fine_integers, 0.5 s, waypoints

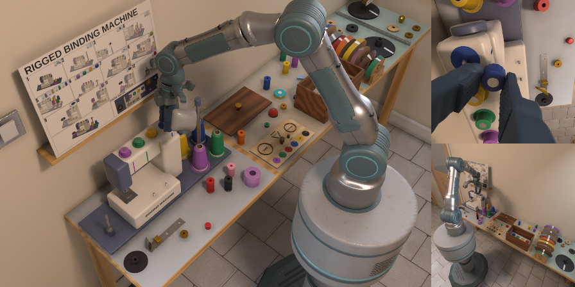R 466 383 293, -1 14 -99, -99 16 3, 25. Base. Camera -488 799 1341, 58 -35 -74, -52 -85 0
46597,38329,29255,-19783,23318,1723,2515,0,0,0

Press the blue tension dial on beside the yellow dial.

50822,38614,28858,-16837,25435,1815,1307,-27,1,1
